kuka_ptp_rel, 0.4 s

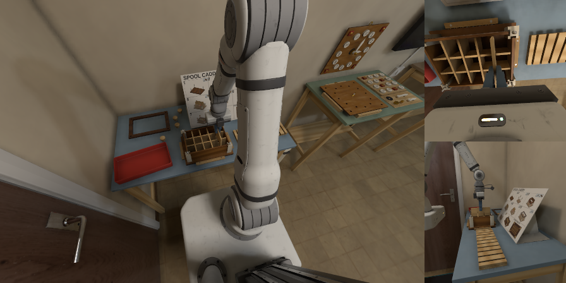R joints 3 21 129 0 31 -3, 457 -20 124, -1 0 -100, 1 -100 0, 4. Torso joints 538. Base. Camera -7 132 738, 54 -15 -83, -26 -97 0

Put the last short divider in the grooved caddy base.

PTP_REL {A1 0.02, A2 1.38, A3 0.12, A4 -0.01, A5 -1.48, A6 -0.01}
GRIP(0.0)
